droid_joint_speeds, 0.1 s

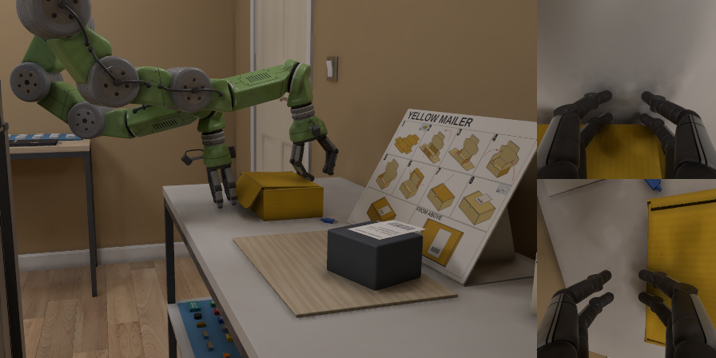R joints -19 35 37 29 28 -106 -126, 689 -13 873, 26 -1 -97, -96 3 -26, 37, tips 18 -28 147, 18 25 146, -18 25 146, -18 -28 147. L joints -23 -31 76 60 36 -118 -30, 456 58 800, 17 0 -99, 3 100 0, 40, tips 18 28 146, 18 -28 147, -18 -28 147, -18 29 147. Torso joints 659. Base. Camera 159 -1356 1123, 28 94 -18, 96 -28 0

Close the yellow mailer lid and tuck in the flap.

[0.00, -0.01, 0.01, 0.00, 0.00, 0.00, 0.00, 0.64, 0.000, 0.000, 0.000, 0.000, 0.012, 0.002, 0.000, 0.000, 0.000, 0.000, 0.000, 0.000, 0.02, 0.15, 0.11, -0.13, 0.08, -0.16, 0.09, 0.68, 0.000, 0.000, 0.000, 0.000, 0.000, 0.000, 0.000, 0.000, 0.000, 0.000, 0.000, 0.000, 0.000, 0.000, 0.000, 0.00]
